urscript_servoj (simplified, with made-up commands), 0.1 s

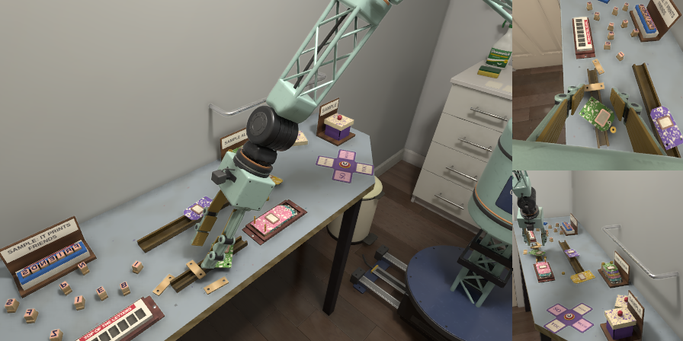R joints 31 57 90 74 9 -85, 940 -490 69, 51 -14 -85, -30 -96 -2, 68. Torso joints 158. Camera 1249 4 726, -56 -58 -59, -72 69 1
servoj([0.5411, 0.9881, 1.5759, 1.2973, 0.1493, -1.4903])
rq_move(156)
set_torso([0.158])

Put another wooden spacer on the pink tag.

servoj([0.5679, 1.0073, 1.5493, 1.5040, 0.2561, -1.8373])
